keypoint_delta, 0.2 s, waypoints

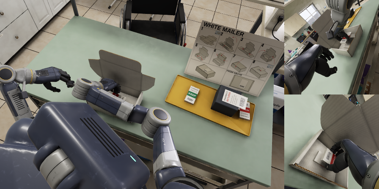R -124 826 521, 21 98 -4, 37 -4 93, 45, tips 14 14 124, 21 73 125, 4 74 125, -12 70 122, -27 70 109. L -329 757 513, 23 97 12, -85 26 -46, 33, tips 15 -22 124, 21 -71 125, 4 -71 125, -13 -71 122, -27 -73 109. Base. Camera 1753, 3 84 54, 100 -4 0

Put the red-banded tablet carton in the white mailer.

R496535504513497511503498484t500519497i499491498m500493498r500499500l500500500 L500500500503499503496501498t500500500m500499500l500500500 B500500500
